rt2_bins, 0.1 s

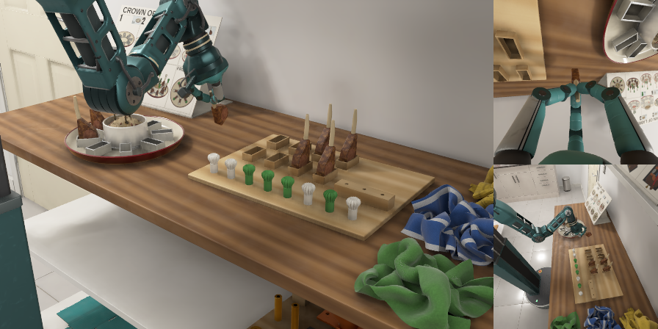R 542 119 1005, 48 32 -82, 17 88 44, 3, tips 0 -8 151, 9 5 151, -10 6 151. Base. Camera -402 -833 1415, 68 61 -40, 66 -75 -1

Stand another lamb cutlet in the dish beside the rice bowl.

0 123 134 131 115 133 153 232 128 128 128 128 128 128 128 128 129 128 128 128
